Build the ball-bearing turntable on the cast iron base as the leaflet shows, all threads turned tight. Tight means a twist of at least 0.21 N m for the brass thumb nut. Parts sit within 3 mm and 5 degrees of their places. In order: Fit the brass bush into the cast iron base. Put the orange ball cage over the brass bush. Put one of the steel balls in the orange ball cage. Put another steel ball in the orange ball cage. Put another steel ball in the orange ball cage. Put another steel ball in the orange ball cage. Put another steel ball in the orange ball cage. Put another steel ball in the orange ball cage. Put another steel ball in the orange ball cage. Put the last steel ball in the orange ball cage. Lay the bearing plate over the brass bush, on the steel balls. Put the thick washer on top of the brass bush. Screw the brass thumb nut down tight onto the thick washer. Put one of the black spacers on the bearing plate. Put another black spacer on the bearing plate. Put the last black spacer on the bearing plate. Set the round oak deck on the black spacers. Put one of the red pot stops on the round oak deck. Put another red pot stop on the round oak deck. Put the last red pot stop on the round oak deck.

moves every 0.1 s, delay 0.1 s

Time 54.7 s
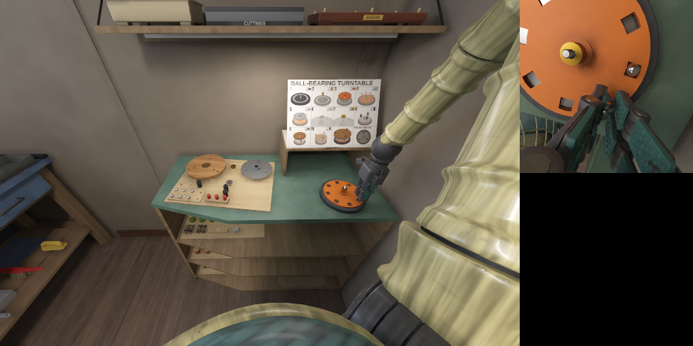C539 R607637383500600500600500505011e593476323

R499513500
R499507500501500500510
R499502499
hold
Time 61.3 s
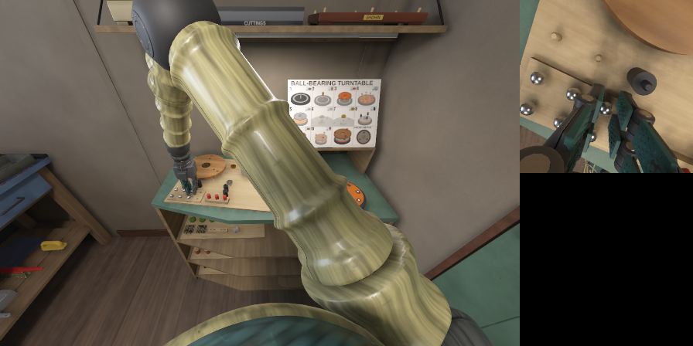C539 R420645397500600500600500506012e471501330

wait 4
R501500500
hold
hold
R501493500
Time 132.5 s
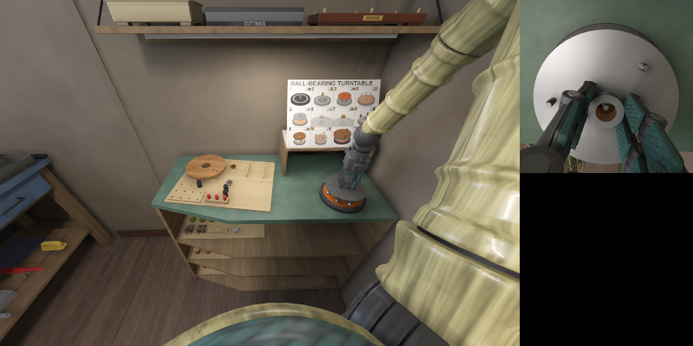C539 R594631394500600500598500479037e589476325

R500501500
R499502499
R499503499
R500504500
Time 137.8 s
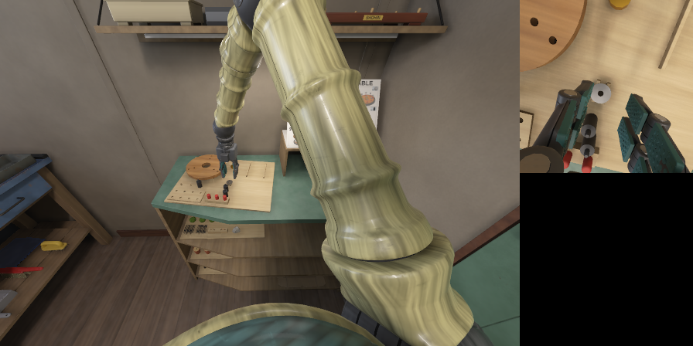C539 R463634414500600500599500488042e503489341

R499502500
hold
hold
hold
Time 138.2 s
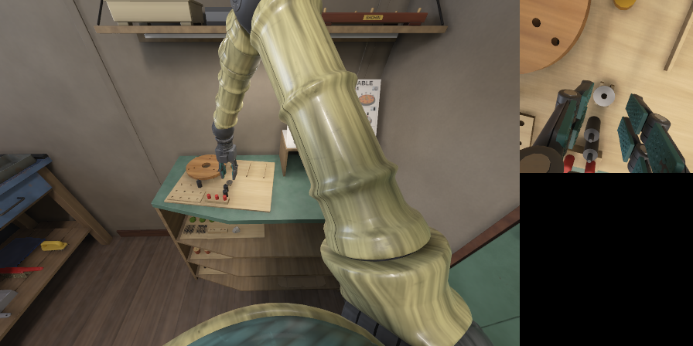C539 R462635414500600500599500488042e502490342

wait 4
R499506500
R498513500
R498519500
R499519500
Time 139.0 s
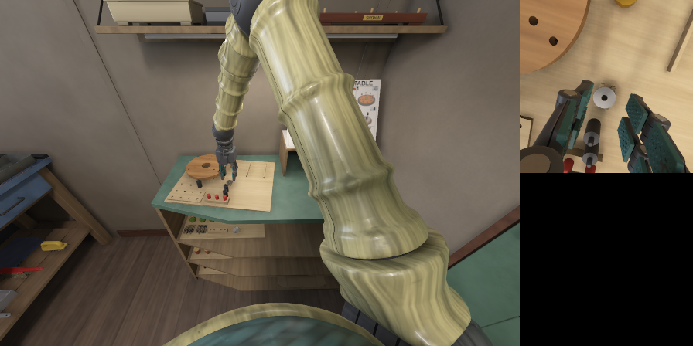C539 R461638414500600500599500488042e502491343

R500516500
R500512500
hold
R500502499
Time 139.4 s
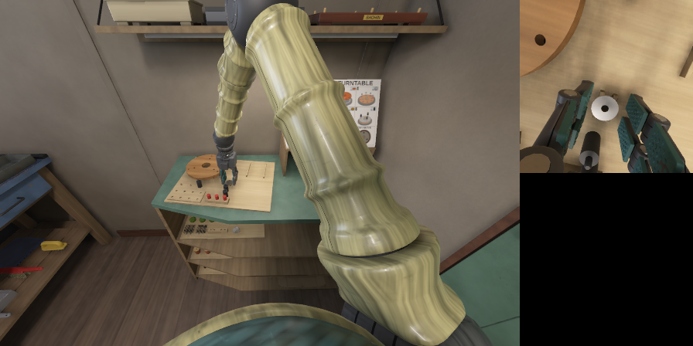C539 R461645414500600500599500488042e500496346

hold
R500500499500500500460
R500500500500500500460
R499499500500500500460
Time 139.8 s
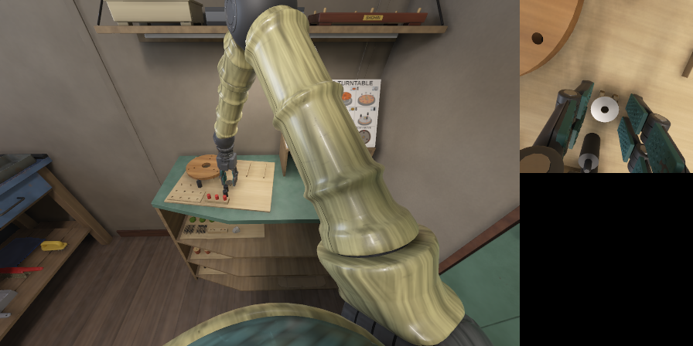C539 R461646414500600500599500488040e500496346

Re504501502
R500500500
R501500500
hold
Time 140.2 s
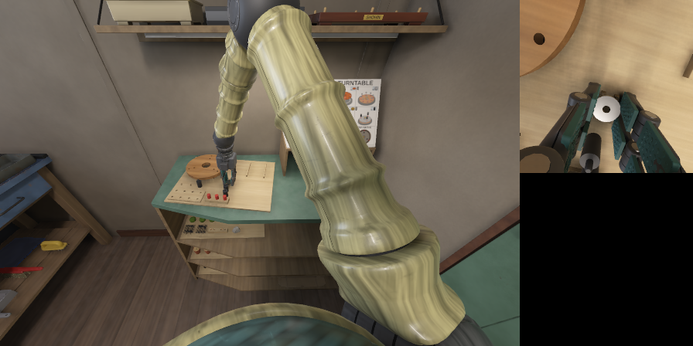C539 R461645414500600500599500488026e501496347

hold
R500493500
R501486500
R505482498
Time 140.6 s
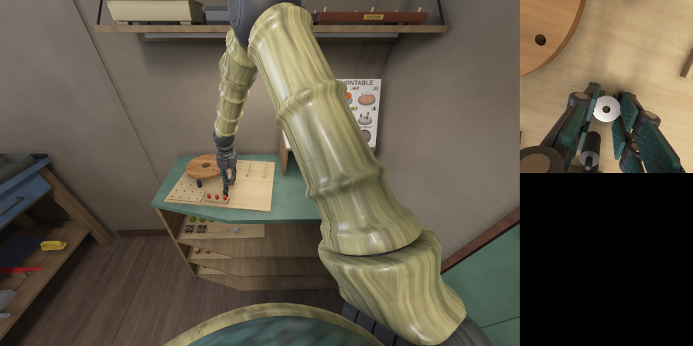C539 R461644414500600500599500488026e501495346

R510481498
R519483497
R530486495
R540489492
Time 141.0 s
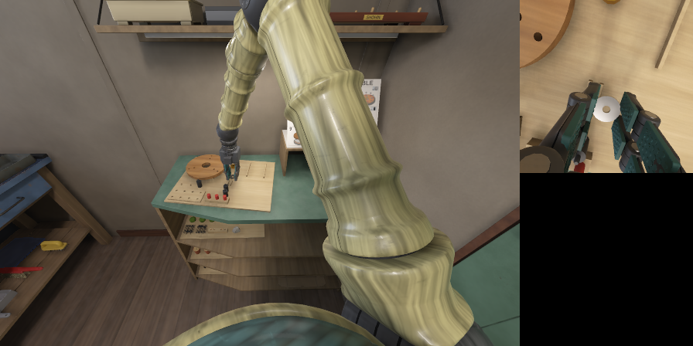C539 R468636413500600501599500488026e506489343

R548491492
R552494491
R554495491
R554495491
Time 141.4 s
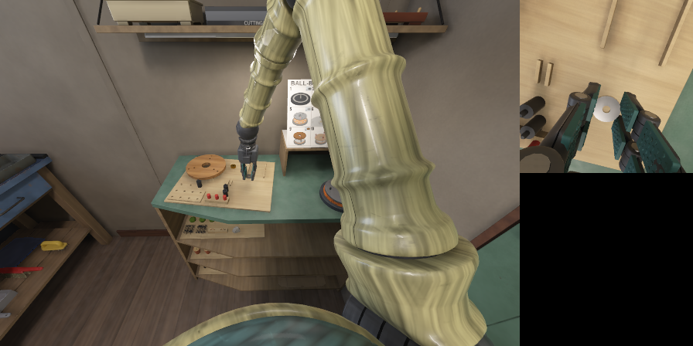C539 R489633410499600500599501488026e519482341

R554495491499499499500
R553495491
R554495491
R554496491
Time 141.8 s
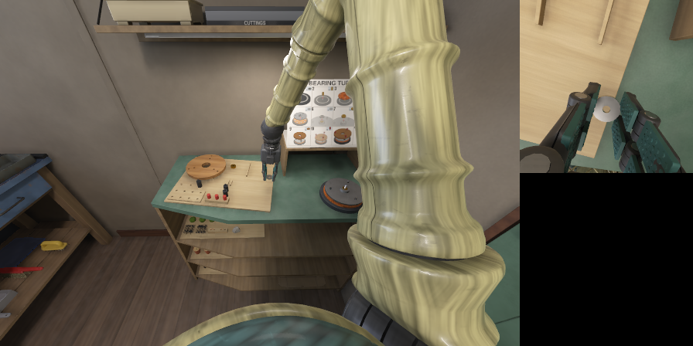C539 R513631406499600500599501489026e536477338

R554496490
R553495491
R554495491
R554495491e536495489
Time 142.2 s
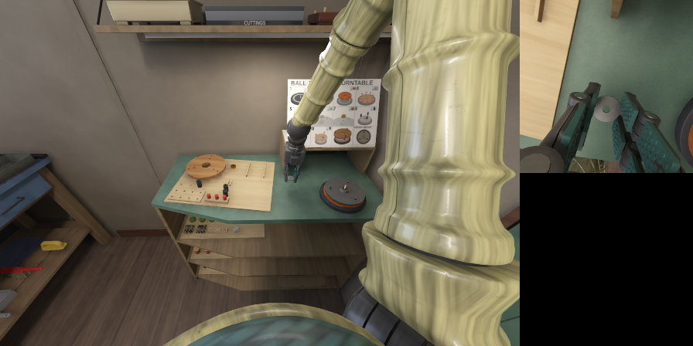C539 R536629402499600500599501489026e552474335

R553495491e536496488
R554495491e534497487
R554496491e533498487
R554496491e532499486
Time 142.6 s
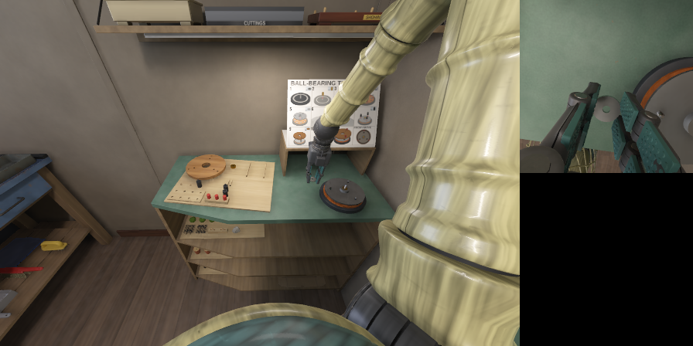C539 R560627398499600500599501489026e569472329

R553496491e531499486
R549497492e528500487
R544498494e524502489
R536501495e518503492
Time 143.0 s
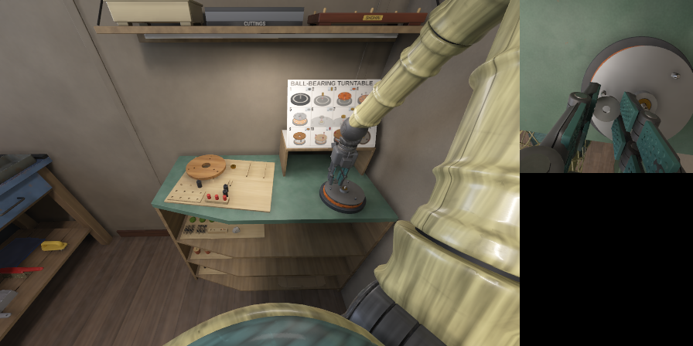C539 R582626395499600500599501489026e584472323

R528503496e514503496
R519506497e509503501
R511507498e505504503
R504505499e501502503
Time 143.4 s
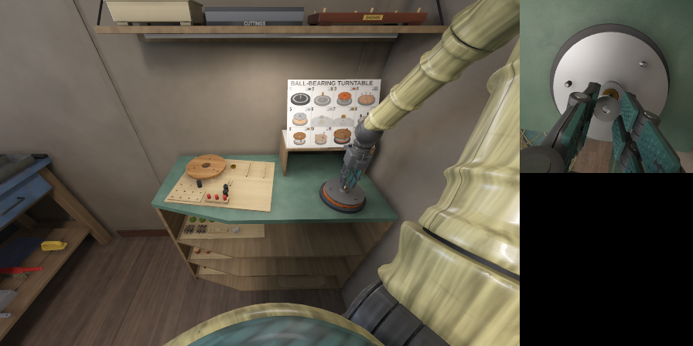C539 R594628393499600499599501489026e591474321

Re499500501
hold
hold
R500499500
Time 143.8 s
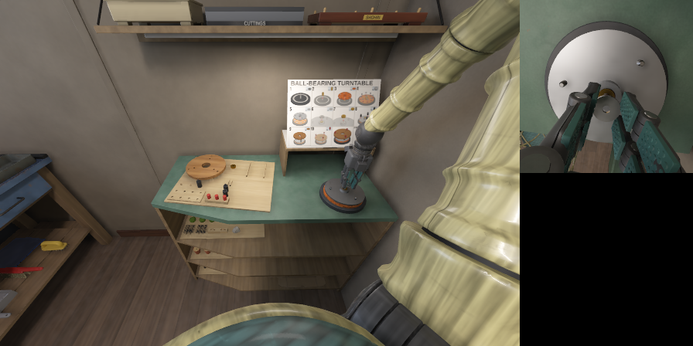C539 R594629393500600500599500489026e592475322

hold
R500501500
R499503501
R498504502
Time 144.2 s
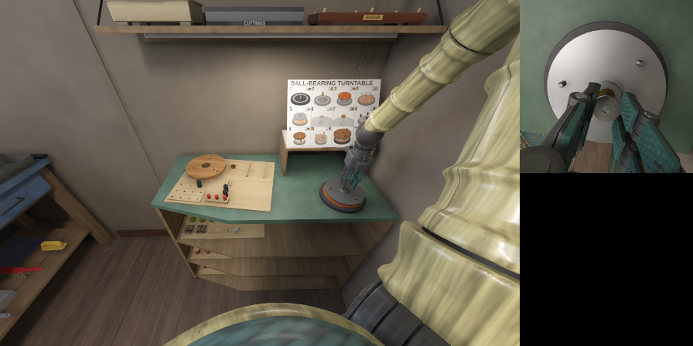C539 R594629393500600500599500489026e592475322

R499504503
R499505501
R499505500
R500505499
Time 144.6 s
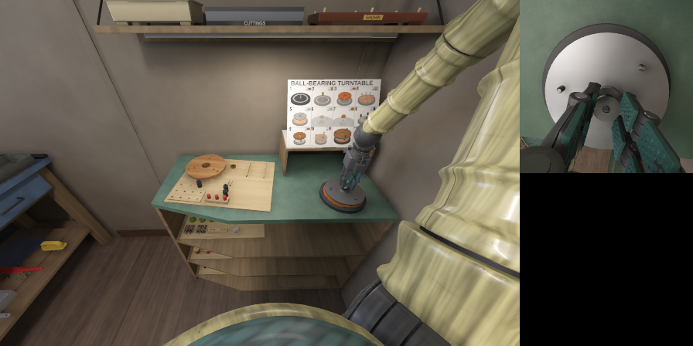C539 R594631394500600499599500489026e592476324

hold
hold
hold
R500503500
R500505500
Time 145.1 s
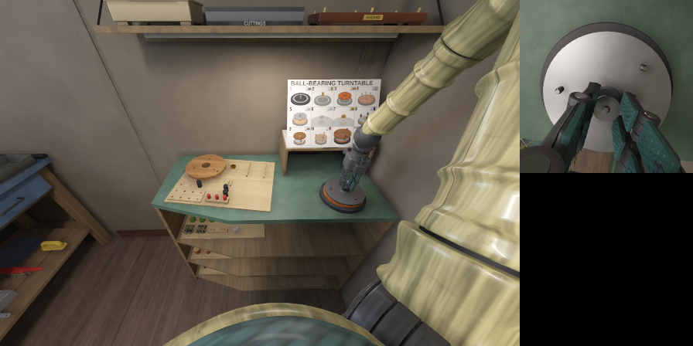C539 R594632394500600500599500489026e592477325

R500506500
R500504500501500500513
R500502499
hold
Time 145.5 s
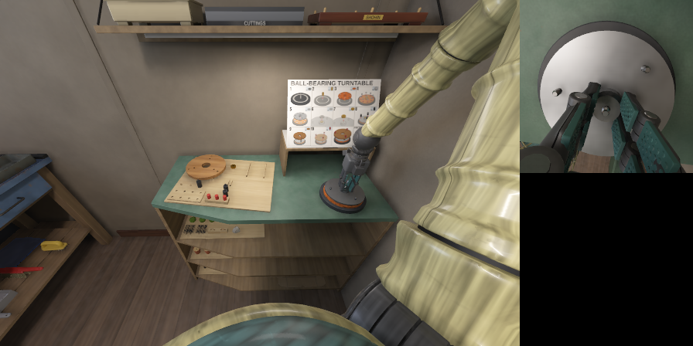C539 R594635394499600500599501489029e592478326

hold
R499500500
hold
hold
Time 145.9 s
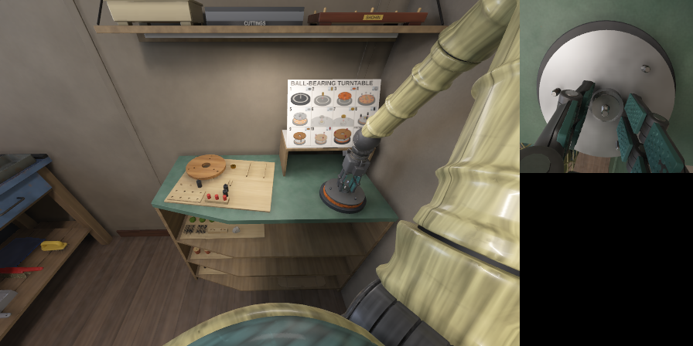C539 R594635394500600500599500489039e592478326

hold
R499488500
R499478500
R495477499
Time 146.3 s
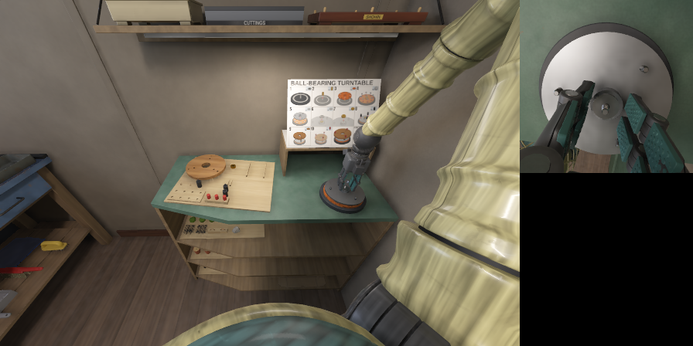C539 R594632394500600500599500489040e592477325

R489481500
R479486502
R470491503499499500500e483493500
R459495503499498500500e478495505
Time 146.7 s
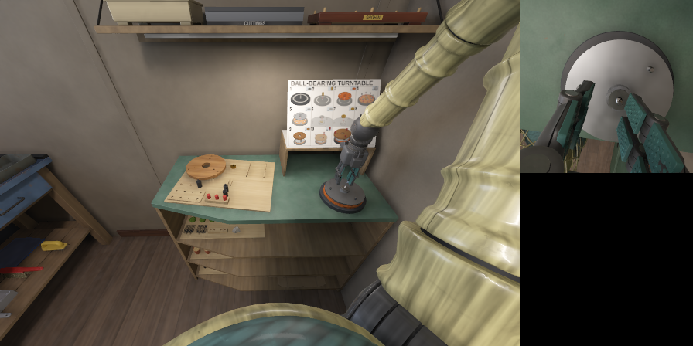C539 R588625395500600500599500489039e588473321

R451498503500498500500e473496508
R447500504500498500500e470497511
R446502505500498500500e469499512
R446503507500497500500
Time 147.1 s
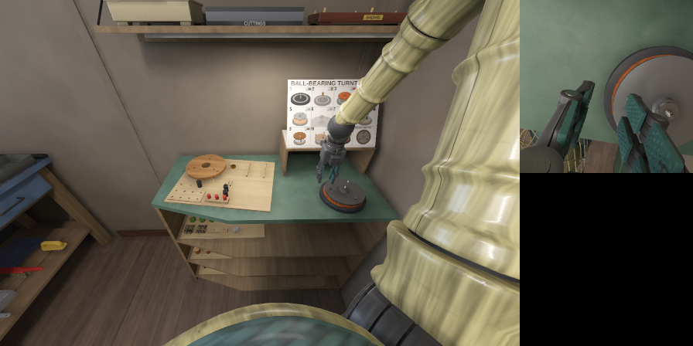C539 R566624396501600500600499492039e576471324

R446503509
R446503511500498501500
R446503512501498501500
R447503514501497501500
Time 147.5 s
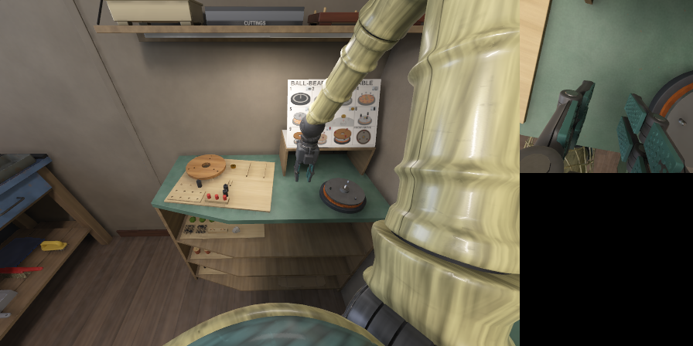C539 R543626400501600499600499496039e560471330

R449503517
R449503520500498501500
R450503522500498501500
R451503523500497501500
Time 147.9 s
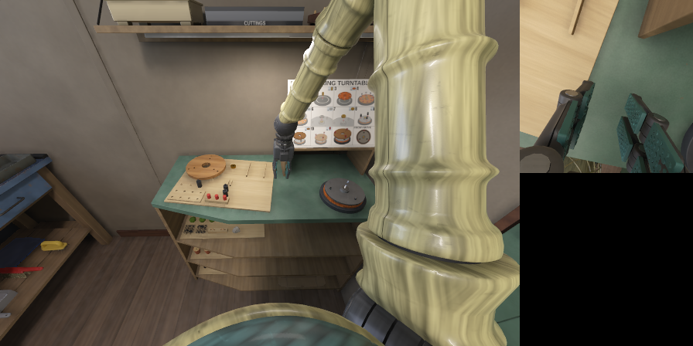C539 R520627408501600500600499499039e545475336

R451503525
R453503527501498501500e476517518
R454503529501497501500e477519518
R456503530e476521518
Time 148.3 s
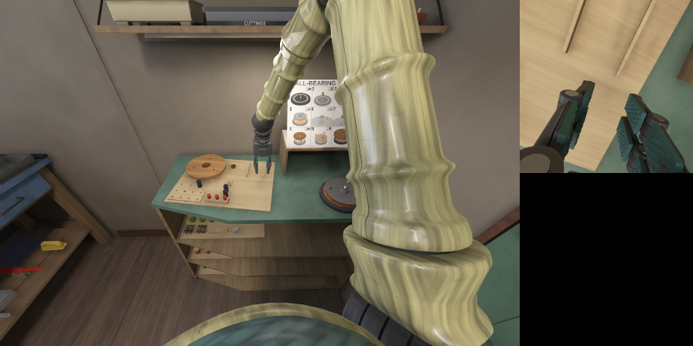C539 R499629419501600500600499503039e533482343

R456504532500498500500e476523518
R457504533501498500500
R459504534501498501500
R462504532501498501500
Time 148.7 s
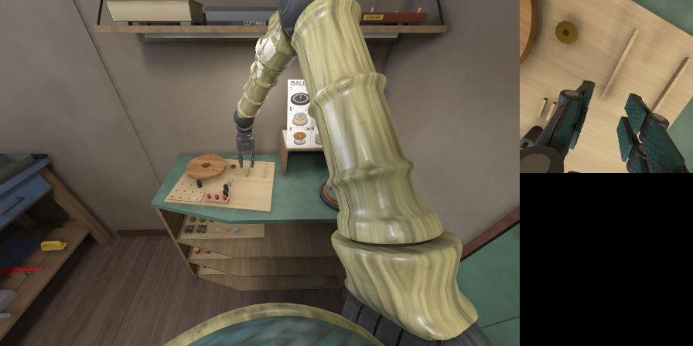C539 R480631432501600499600499506039e521492351

R467505529501498501500
R473507524501498501500
R479508519
R487509512
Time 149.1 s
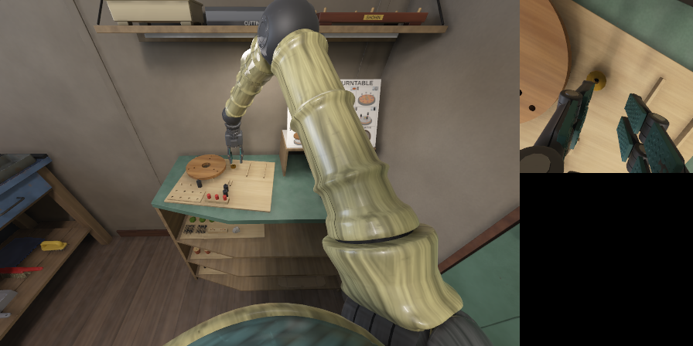C539 R466634444500600499600500509039e513503358

R492509507
hold
R499501501
hold
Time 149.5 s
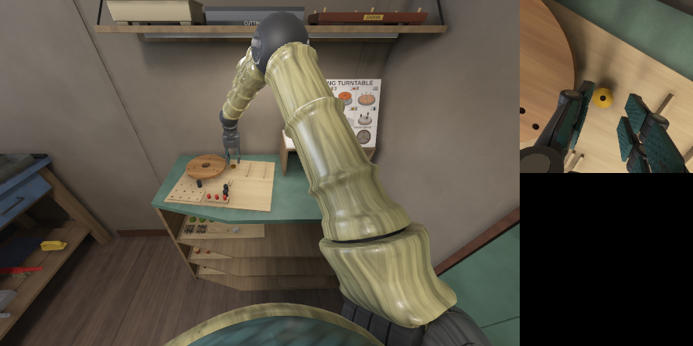C539 R463637446500600500600500509039e509509361

hold
R498505499
R496512499
R496517499
R498517500
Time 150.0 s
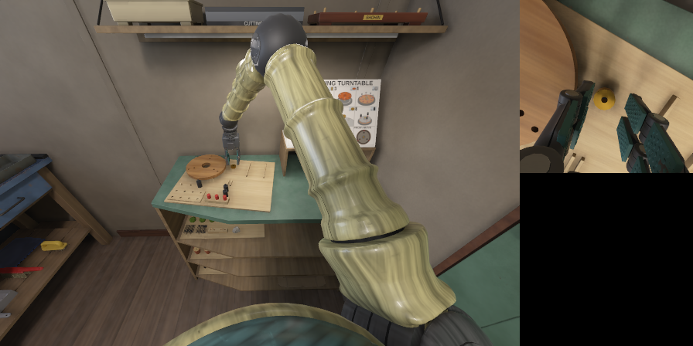C539 R462639446500600500600500509039e508510361

R500514500
R501510500
R500506499
hold
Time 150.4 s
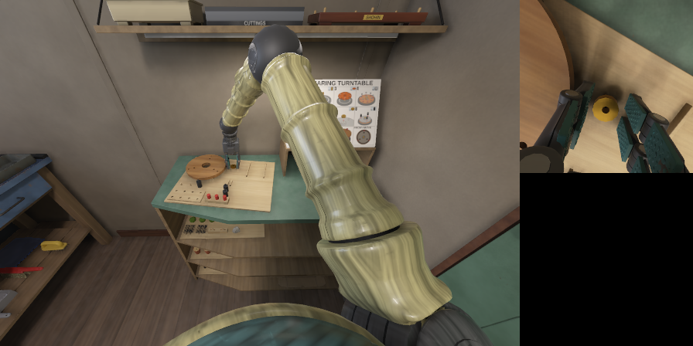C539 R461646446500600500600500509039e507514363

hold
R500499500500500499460
hold
hold
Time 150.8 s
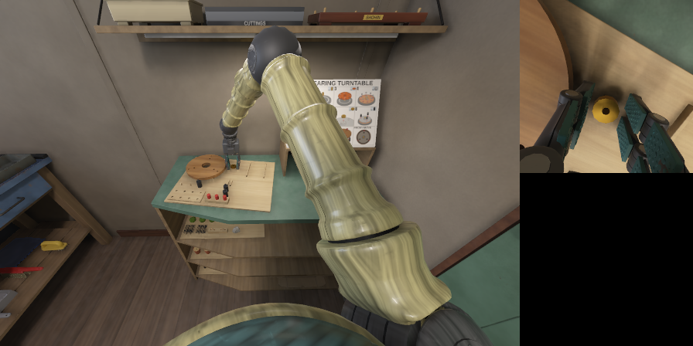C539 R461646446500600500600500509039e507514363

hold
hold
hold
R500493500
